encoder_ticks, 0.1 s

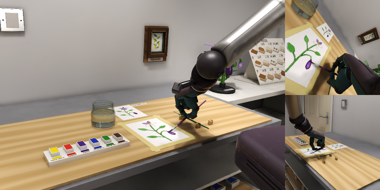R joints 24 49 63 128 63 -56 -88, 455 150 46, 11 -26 -96, 94 33 2, 0, tips 17 37 106, 19 53 109, 7 44 65, -10 42 58, -21 40 53. Torso joints 696. Base. Camera -306 469 359, 94 -20 -28, -19 -98 4
2324,2605,2770,3502,2767,1408,1048,0,17,37,106,19,53,109,7,44,65,-10,42,58,-21,40,53,696,0,0,2048

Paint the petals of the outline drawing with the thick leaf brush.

2334,2595,2776,3527,2762,1406,1066,1,18,40,105,20,49,106,6,44,65,-11,43,57,-20,40,54,697,0,0,2048
